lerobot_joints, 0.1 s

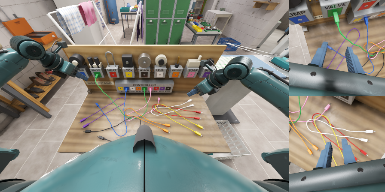R joints 44 63 -41 119 74 -80 6, 452 -247 209, 33 27 -91, 64 -77 0, 23. L joints 54 65 -41 105 77 -80 6, 514 327 261, 42 -21 -88, -44 -90 0, 41. Torso joints 450. Base. Head 0 49. Camera 107 0 575, 66 0 -75, 0 -100 0
{"right_j1.pos": 44.1, "right_j2.pos": 63.0, "right_j3.pos": -40.8, "right_j4.pos": 119.2, "right_j5.pos": 73.6, "right_j6.pos": -79.7, "right_j7.pos": 6.2, "right_grip.pos": 21, "left_j1.pos": 53.6, "left_j2.pos": 65.2, "left_j3.pos": -40.7, "left_j4.pos": 105.3, "left_j5.pos": 76.7, "left_j6.pos": -80.4, "left_j7.pos": 5.7, "left_grip.pos": 38, "t1.pos": 450.0, "forward.pos": 0.0, "left.pos": 0.0, "turn_left.pos": 0.0, "pan.pos": 0.0, "tilt.pos": 48.8}

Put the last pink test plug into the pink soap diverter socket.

{"right_j1.pos": 44.9, "right_j2.pos": 55.9, "right_j3.pos": -44.5, "right_j4.pos": 118.9, "right_j5.pos": 63.4, "right_j6.pos": -82.1, "right_j7.pos": 19.4, "right_grip.pos": 21, "left_j1.pos": 52.7, "left_j2.pos": 68.9, "left_j3.pos": -38.8, "left_j4.pos": 105.3, "left_j5.pos": 83.7, "left_j6.pos": -80.9, "left_j7.pos": -5.3, "left_grip.pos": 70, "t1.pos": 450.0, "forward.pos": 0.0, "left.pos": 0.0, "turn_left.pos": 0.0, "pan.pos": 0.0, "tilt.pos": 48.7}
